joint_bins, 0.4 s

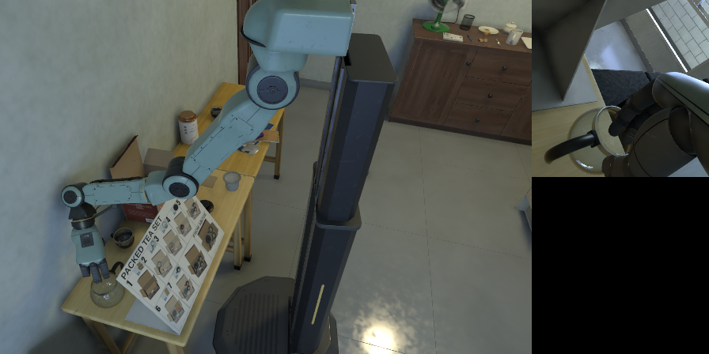R joints -2 31 50 36 -93 -119, 600 133 833, 9 5 -99, -45 89 0, 26, tips 20 33 149, 31 79 150, 8 79 149, -14 48 80. Torso joints 767. Base. Camera 64 755 1881, 2 -73 -68, -100 -6 4

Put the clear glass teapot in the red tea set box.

128 133 107 128 141 119 59 128 128 128 128 128 128 128 128 128 128 128 128 128 128 128 128
